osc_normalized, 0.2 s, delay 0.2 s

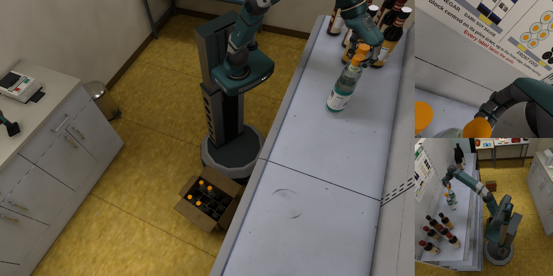R 587 71 1519, 1 2 -100, 100 8 1, 24, tips 15 27 124, 23 67 125, 4 66 125. Base. Camera 900 -599 2104, -49 21 -85, 53 84 -10

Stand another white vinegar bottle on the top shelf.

[0.006, 0.015, -0.017, -0.001, 0.001, 0.006, 0.80, 0.000, 0.000, 0.000, 0.000, 0.000, 0.000, 0.000, 0.000, 0.000, 0.000, 0.000, 0.000]
